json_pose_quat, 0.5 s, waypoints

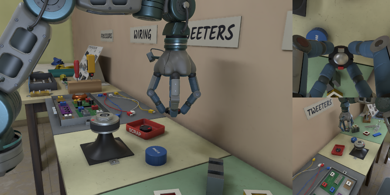R 659 9 135, 1 0 -100, 91 -41 1, 38, tips 0 -30 157, 29 0 157, 0 28 157, -29 0 156. Base. Camera 381 -520 318, 34 91 -25, 94 -35 1
{"arm": {"position": [0.659, 0.009, 0.135], "rotation": [0.002, 0.841, 0.541, 0.006], "gripper": 0.038, "thumb": [0.000, -0.030, 0.157], "index": [0.029, 0.000, 0.157], "middle": [0.000, 0.028, 0.157], "ring": [-0.029, 0.000, 0.156]}, "base": [0.000, 0.000, 0.000]}

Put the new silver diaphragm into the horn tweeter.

{"arm": {"position": [0.552, 0.053, 0.153], "rotation": [-0.001, 0.995, 0.100, 0.004], "gripper": 0.023, "thumb": [0.000, -0.020, 0.153], "index": [0.014, 0.000, 0.152], "middle": [0.000, 0.011, 0.150], "ring": [-0.015, 0.000, 0.151]}}
